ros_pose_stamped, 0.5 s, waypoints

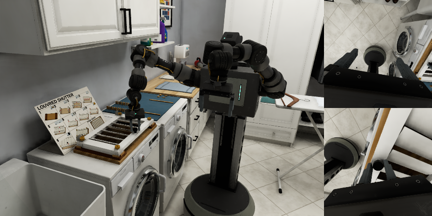R 501 -431 88, 0 0 -100, 66 -76 0, 33. L 606 60 336, 0 0 -100, 0 -100 0, 110. Base. Camera 1479 280 692, -82 -44 -37, -48 88 0
right_pose: {position: {x: 0.5015, y: -0.4311, z: 0.0884}, orientation: {x: 0.937, y: 0.350, z: 0.002, w: 0.001}}
right_gripper: {position: 0.0326}
left_pose: {position: {x: 0.6059, y: 0.0605, z: 0.3359}, orientation: {x: -1.000, y: 0.000, z: 0.000, w: 0.000}}
left_gripper: {position: 0.1100}
base: {forward: 0.0000, left: 0.0000, turn_left: 0.000}

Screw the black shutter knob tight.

right_pose: {position: {x: 0.5016, y: -0.4321, z: 0.0888}, orientation: {x: 0.976, y: -0.218, z: 0.001, w: 0.001}}
right_gripper: {position: 0.0146}
left_pose: {position: {x: 0.6057, y: 0.0597, z: 0.3360}, orientation: {x: -1.000, y: 0.000, z: 0.000, w: 0.001}}
base: {forward: -0.0005, left: 0.0000, turn_left: 0.001}
